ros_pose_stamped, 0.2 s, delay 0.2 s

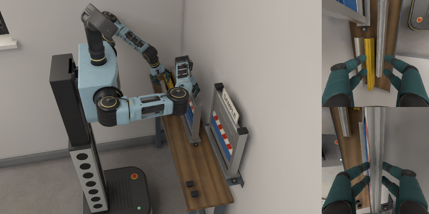R 489 78 228, 22 0 -97, 97 1 22, 19, tips 19 -18 129, 19 18 129, -19 17 129, -19 -18 130. L 387 326 142, 33 0 -95, -95 -1 -33, 37, tips 19 27 131, 19 -27 131, -19 -27 131, -19 27 131. Base. Camera 125 -1087 1309, 12 71 -69, 98 -19 -1
right_pose: {position: {x: 0.4889, y: 0.0777, z: 0.2282}, orientation: {x: 0.699, y: 0.706, z: 0.080, w: 0.079}}
right_gripper: {position: 0.0191}
right_thumb: {thumb_x: 0.0186, thumb_y: -0.0177, thumb_z: 0.1294}
right_index: {index_x: 0.0186, index_y: 0.0176, index_z: 0.1293}
right_middle: {middle_x: -0.0186, middle_y: 0.0175, middle_z: 0.1293}
right_ring: {ring_x: -0.0186, ring_y: -0.0180, ring_z: 0.1300}
left_pose: {position: {x: 0.3869, y: 0.3262, z: 0.1418}, orientation: {x: -0.700, y: 0.695, z: -0.116, w: 0.118}}
left_gripper: {position: 0.0375}
left_thumb: {thumb_x: 0.0186, thumb_y: 0.0267, thumb_z: 0.1311}
left_index: {index_x: 0.0186, index_y: -0.0270, index_z: 0.1308}
left_middle: {middle_x: -0.0186, middle_y: -0.0268, middle_z: 0.1309}
left_ring: {ring_x: -0.0186, ring_y: 0.0269, ring_z: 0.1311}
base: {forward: 0.0000, left: 0.0000, turn_left: 0.000}

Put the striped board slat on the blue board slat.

right_pose: {position: {x: 0.4883, y: 0.0785, z: 0.1626}, orientation: {x: 0.699, y: 0.706, z: 0.082, w: 0.079}}
right_gripper: {position: 0.0043}
right_thumb: {thumb_x: 0.0186, thumb_y: 0.0061, thumb_z: 0.1175}
right_index: {index_x: 0.0186, index_y: -0.0181, index_z: 0.1075}
right_middle: {middle_x: -0.0186, middle_y: -0.0182, middle_z: 0.1075}
right_ring: {ring_x: -0.0186, ring_y: 0.0196, ring_z: 0.1064}
left_pose: {position: {x: 0.3871, y: 0.3267, z: 0.1414}, orientation: {x: -0.700, y: 0.695, z: -0.116, w: 0.118}}
left_gripper: {position: 0.0380}
left_thumb: {thumb_x: 0.0186, thumb_y: 0.0261, thumb_z: 0.1311}
left_index: {index_x: 0.0186, index_y: -0.0276, index_z: 0.1308}
left_middle: {middle_x: -0.0186, middle_y: -0.0262, middle_z: 0.1307}
left_ring: {ring_x: -0.0186, ring_y: 0.0267, ring_z: 0.1311}
base: {forward: -0.0001, left: -0.0002, turn_left: 0.000}
